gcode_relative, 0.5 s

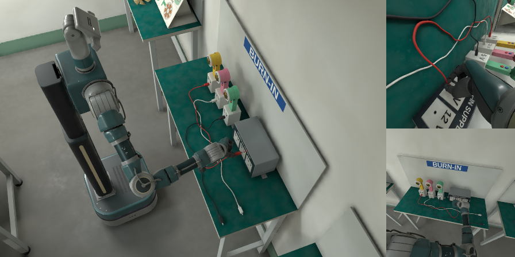R 540 -407 847, 69 -30 -66, 8 94 -34, 0, tips 18 39 124, 19 55 125, 6 44 64, -10 42 57, -22 41 51. Base. Camera 21 -1095 2396, 22 49 -84, 91 -42 0

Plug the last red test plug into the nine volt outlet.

G91 G1 X3.8 Y-3.3 Z3.1 A0.1 B0.2 C0.5 S0.0
M100 (ring) -0.9 1.1 -0.4
